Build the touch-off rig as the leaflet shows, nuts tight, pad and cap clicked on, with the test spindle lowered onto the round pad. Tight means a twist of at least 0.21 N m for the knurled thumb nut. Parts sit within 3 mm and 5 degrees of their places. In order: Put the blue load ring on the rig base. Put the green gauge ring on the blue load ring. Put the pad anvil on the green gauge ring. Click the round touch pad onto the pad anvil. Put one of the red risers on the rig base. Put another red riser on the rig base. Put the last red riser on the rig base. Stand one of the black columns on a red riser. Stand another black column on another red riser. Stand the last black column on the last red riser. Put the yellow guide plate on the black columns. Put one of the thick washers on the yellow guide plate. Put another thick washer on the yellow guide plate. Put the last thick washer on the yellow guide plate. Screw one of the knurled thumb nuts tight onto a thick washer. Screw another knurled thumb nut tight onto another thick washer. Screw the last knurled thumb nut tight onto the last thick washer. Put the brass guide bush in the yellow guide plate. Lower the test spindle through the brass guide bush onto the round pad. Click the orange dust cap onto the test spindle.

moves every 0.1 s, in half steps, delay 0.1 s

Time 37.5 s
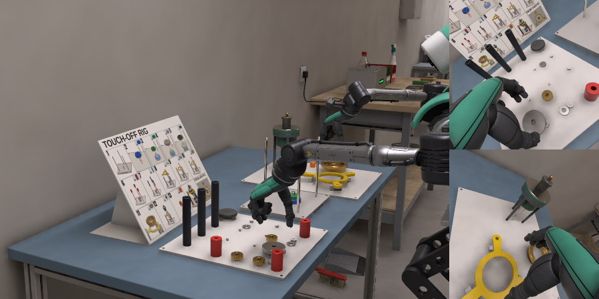C514 R595613725500600500453500588096t515488623i521606624m504606625r487607622l472604602e685573739 L534626579518598510578492438064t515493624i524414625m506413625r490460566l478461559e604565501

hold
hold
hold
L501508501496500507500
L501520501491500514500
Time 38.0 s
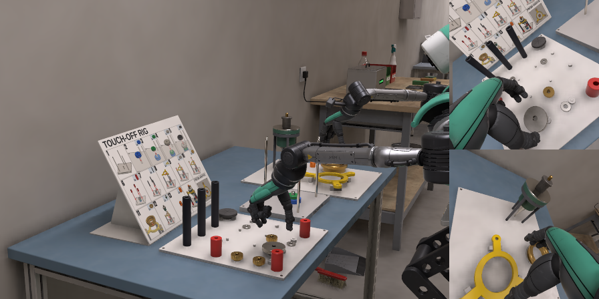C514 R595613725500600500453500588096t515488623i521606624m504606625r487607622l472604602e685573739 L534627578518598510578492438064t515493624i524414625m506413625r490460566l478461559e605565501

L504530502488500519500
L504534502488500522500
L506536503492500518500
L504538502494500511500
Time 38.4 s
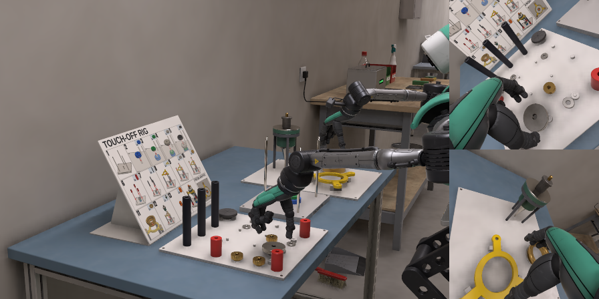C514 R595613725500600500453500588096t515488623i521606624m504606625r487607622l472604602e685573739 L534632578505600502579497439064t515493624i524414625m506413625r490460566l478461559e606564500

L501538501497500506500
L500532500
L499520499
hold
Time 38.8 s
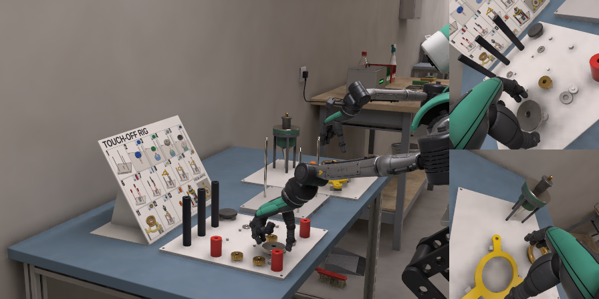C514 R595613725500600500453500588096t515488623i521606624m504606625r487607622l472604602e685573739 L534640578500600500579500439064t515493624i524414625m506413625r490460566l478461559e605565501

hold
hold
L503498500t500495500i500505500m500505500
hold
L503500500t500495500i500505500m500505500
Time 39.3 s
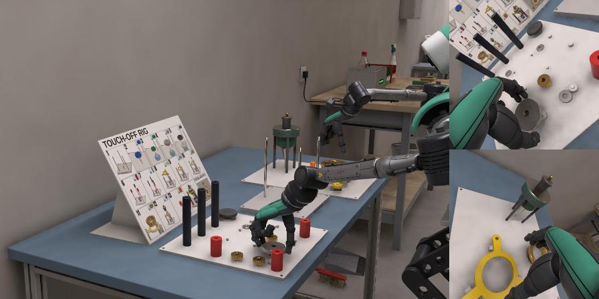C514 R595613725500600500453500588096t515488623i521606624m504606625r487607622l472604602e685573739 L534641578500600500579500439064t515493624i524414625m506414625r490460566l478461559e605565501

Lt500496500i500501500m500501500
Lt500496500m500499500
Lt499500500i500501500m500501500
Lt500493499i499505500m500505499r500500499l501500499
Lt501485498i499509499m500509498r500500497l501500497
Lt501480497i499511499m500511498
Lr500500497l501500497
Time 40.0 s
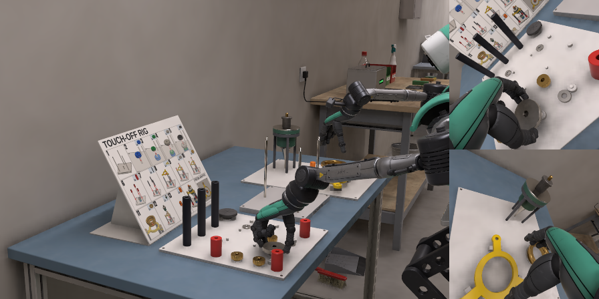C514 R595613725500600500453500588096t515488623i521606624m504606625r487607622l472604602e685573739 L535641578500600500579500439052t515486624i524419625m506419625r490460565l479461558e605565501

Lt501480497i499511499m500511498r500500497l501499497
hold
Lr500500497l500500498
Lt502479497r500499497l500500498
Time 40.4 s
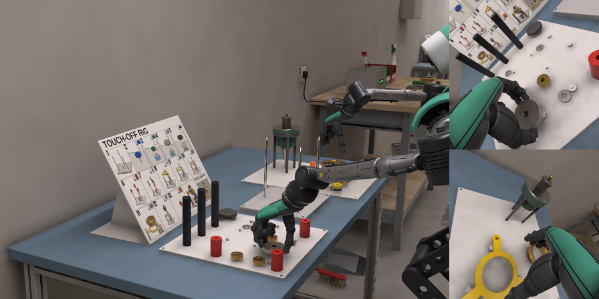C514 R595613725500600500453500588096t515488623i521606624m504606625r487607622l472604602e685573739 L535641578500600500579500439051t515486624i524420625m506420625r490460561l479460554e605565501

hold
hold
L501470501r500499498l500499499
L501440504
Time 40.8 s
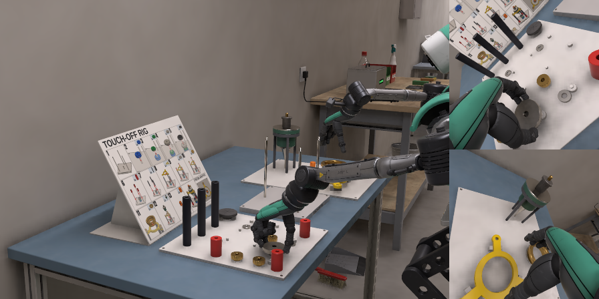C514 R595613725500600500453500588096t515488623i521606624m504606625r487607622l472604602e685573739 L535641578500600500579500439051t515486624i524420625m506420625r490459558l479460553e605565501

L504416516
L509408536r499499499l500499499
L514418561
L519432584
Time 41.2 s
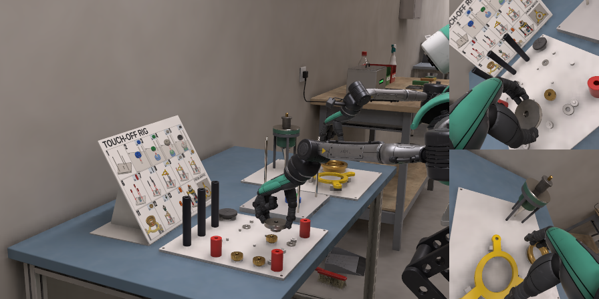C514 R595613725500600500453500588096t515488623i521606624m504606625r487607622l472604602e685573739 L536626581500600500579500439051t516486624i524420625m506420625r490458557l479459551e606563500

L520442594
L520442597501500501500
L521442595
L523442594
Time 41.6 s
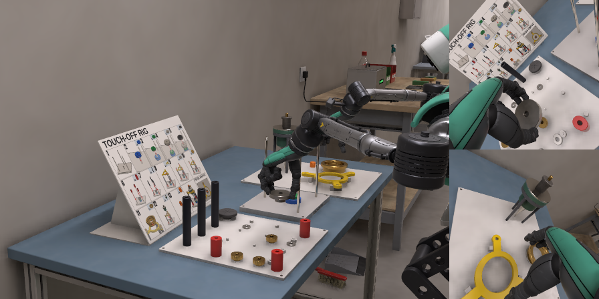C514 R595613725500600500453500588096t515488623i521606624m504606625r487607622l472604602e685573739 L540612601499600500579501439051t516486624i524420625m506420625r490458556l478458551e595569506

L523442594e419518571
L521442595e420510581
L521442595500500503500e425502590
L521446595
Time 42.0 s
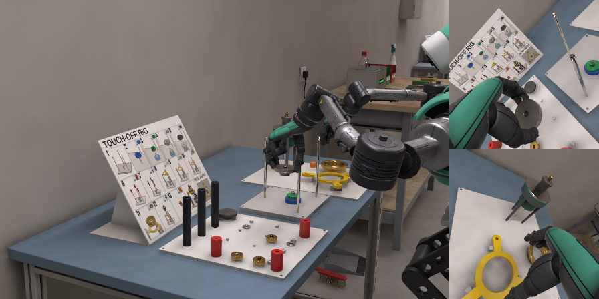C514 R595613725500600500453500588096t515488623i521606624m504606625r487607622l472604602e685573739 L545600621499600500579501439051t516486624i524420625m506420625r490458556l478458551e578573521

L521442595
L523442594
L523442594
L523444594e470468605
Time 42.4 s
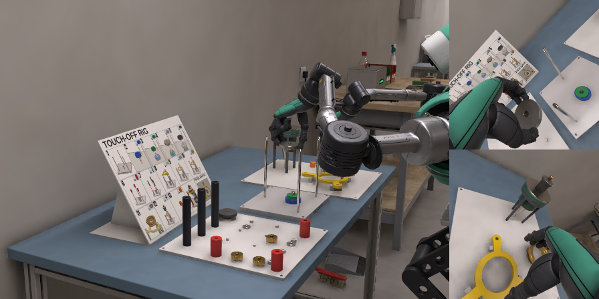C514 R595613725500600500453500588096t515488623i521606624m504606625r487607622l472604602e685573739 L550588640498600500579502439051t516486624i524420625m506420625r490458556l478458551e565572542

L521444595501500501500
L521448595
L523478594
L521516587503500503500
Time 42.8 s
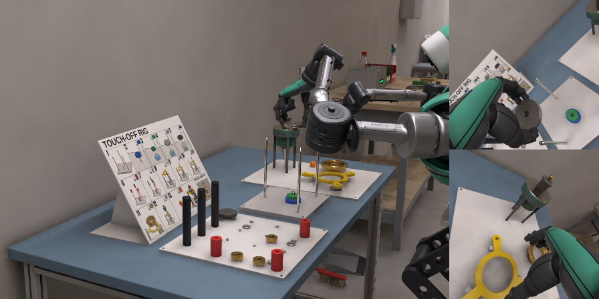C514 R595613725500600500453500588096t515488623i521606624m504606625r487607622l472604602e685573739 L554578660498600500579502439051t516486624i524420625m506420625r490458556l478458551e561565565

L515562557
L505594526e498538504
L501610504501502501500t500479496r500499499e499546484
L499610499e501548480
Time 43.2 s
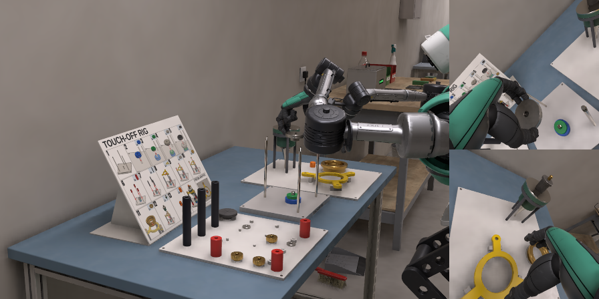C514 R595614726500600500453500588096t515488623i521606624m504606625r487607622l472604602e685573739 L557592671497600501579503439051t516486624i524420625m506420625r490458556l478458551e561568575

L501610499e502550482
L501610499e503550486
L503602500e505544490
L500588500
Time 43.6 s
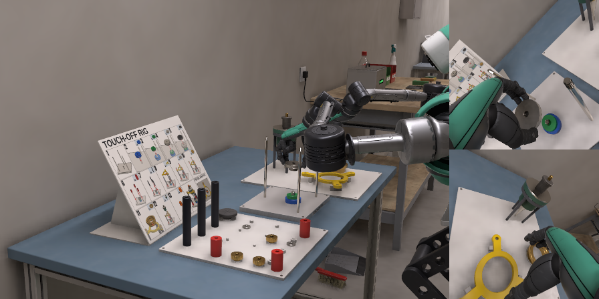C514 R595614725500600500453500588096t515488623i521606624m504606625r487607622l472604602e685573739 L557613671496600501579503438051t515486624i524420625m506420625r490457556l478458551e561579572

L501564499
L501540499
L501518499
L500504500
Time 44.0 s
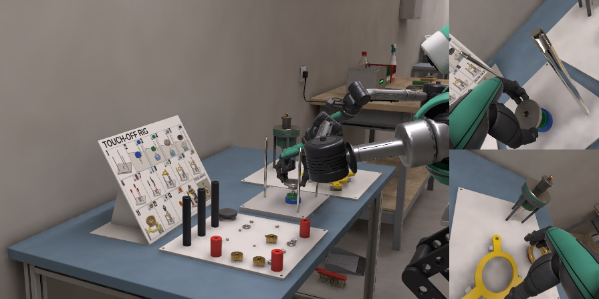C514 R595613725500600500453500588096t515488623i521606624m504606625r487607622l472604602e685573739 L557627671497600501579503438051t515486624i524420625m506420625r490457556l478458551e562585571

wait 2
L500498500
L500502500
L501508501499500499500
L503510500
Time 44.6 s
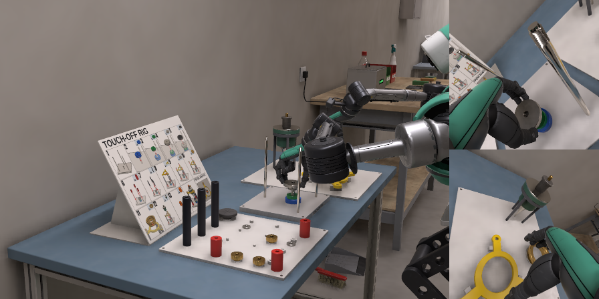C514 R595613725500600500453500588096t515488623i521606624m504606625r487607622l472604602e685573739 L556628671497600501579504438051t515486624i524420625m506420625r490457556l478458551e562586571

L501510499
L501510499
L500510500
L500512500
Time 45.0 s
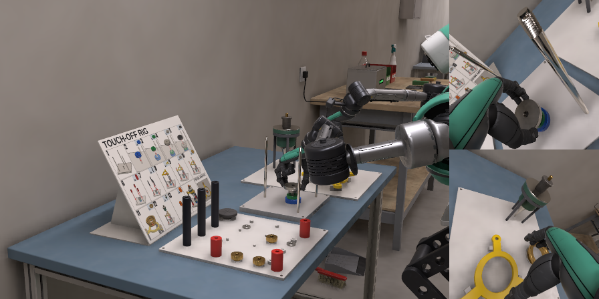C514 R595613725500600500453500588096t515488623i521606624m504606625r487607622l472604602e685573739 L557631671497600501579503438051t515486624i524421625m506420625r490457556l478458551e563587571

L500510500
hold
hold
hold
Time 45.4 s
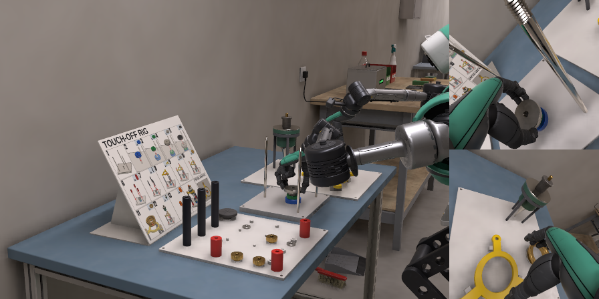C514 R595613725500600500453500588096t515488623i521606624m504606625r487607622l472604602e685573739 L557633671497600501579503438051t515486624i524421625m506420625r490457556l478458551e563588571

Lt501483498i499508499m500508499
Lt500494500i499503500m500503500
L500498500t500501500i500499500m500499500
L500490500t500501500i500499500
L500466500t500501500i500498500m500498500
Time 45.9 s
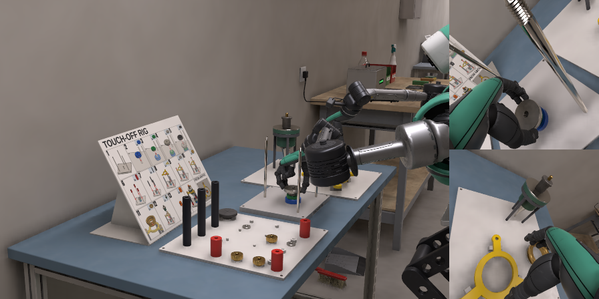C514 R595613725500600500453500588096t515488623i521606624m504606625r487607622l472604602e685573739 L557633671497600501579503438053t515487624i524420625m506419625r490457556l478458551e563588571

L500436500t500502500i500498500m500498500e493468501
L500410500t500505500i500495500m500495500r500501502l500501501e491456503
L499394499t500505500r500503503l501503503e493452507
L497386497r500502506l501502505e494452508
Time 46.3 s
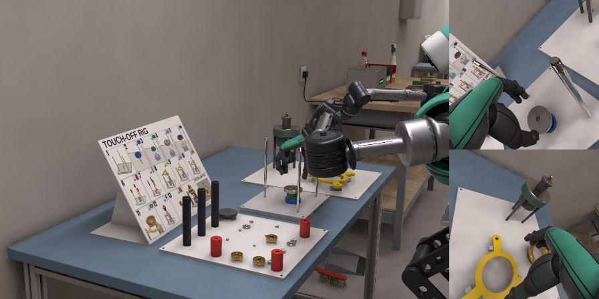C514 R595613725500600500453500588096t515488623i521606624m504606625r487607622l472604602e685573739 L556621671497600501579503438058t515490624i524417625m506416625r490457556l478459551e562582571

L489390494r500501504e496452507
L465414478l500500502
L438444460499498499500r500500502l500500502
L417488447r500500502
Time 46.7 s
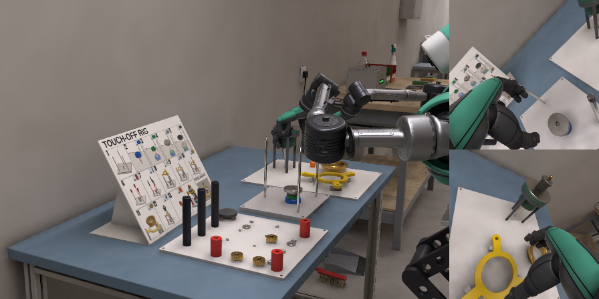C514 R595613726500600500453500588096t515488623i521606624m504606625r487607622l472604602e685573739 L552598668497600501579503438064t515493624i524414625m506413625r490460561l479461556e561573571

L411524444r500500502
L411546444r500500502l500500502
L413548445r500500502e509516445
L413548445500500500500r500500502
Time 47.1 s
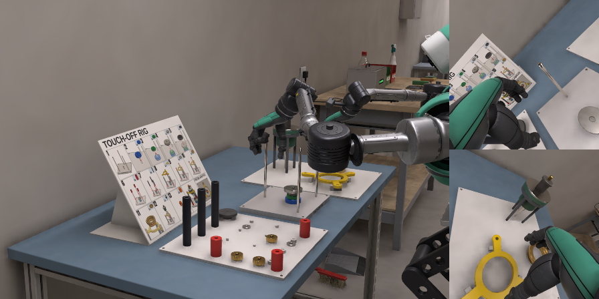C514 R595613725500600500453500588096t515488623i521606624m504606625r487607622l472604602e685573739 L533603657498600500579502439065t515493624i524414625m506413625r490460564l478461558e561575560

L411548444l501500501
L413548442r500500501
L415550445
L431560455
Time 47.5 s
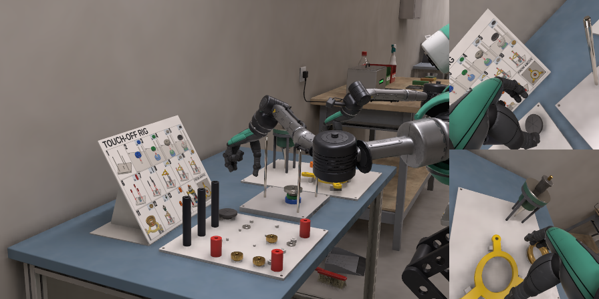C514 R595613725500600500453500588096t515488623i521606624m504606625r487607622l472604602e685573739 L515613646498600500579501439065t515493624i524414625m506413625r490460566l479461559e563578552

L449568469500500500500
L474558484
L492542494
L499520499
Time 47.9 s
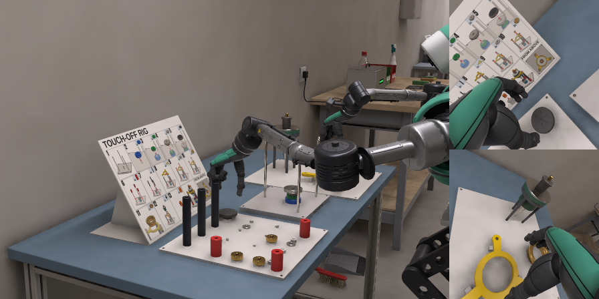C514 R595613725500600500453500588096t515488623i521606624m504606625r487607622l472604602e685573739 L505625641499600500579501439065t515493624i524414625m506413625r490460566l479461559e564583550

L501508499
hold
hold
L500520500501500499500e500500500
